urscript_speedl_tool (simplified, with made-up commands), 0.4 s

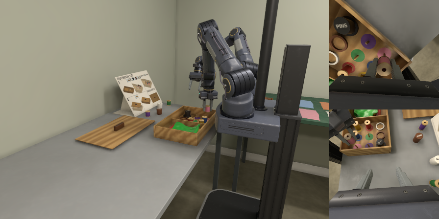R 220 340 1611, -25 81 -53, -91 0 42, 60. L 280 431 1387, 1 100 0, 99 -1 16, 32. Base. Camera 510, 0 30 95, 100 -1 0

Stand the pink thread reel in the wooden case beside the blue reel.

right: speedl(in_tool([0.000, 0.000, 0.000, 0.00, 0.00, 0.00]), a=5)
right: rq_move(115)
left: speedl(in_tool([-0.003, 0.004, 0.012, 0.00, 0.00, 0.00]), a=5)
left: rq_move(193)
set_base([0.000, 0.000, 0.000])
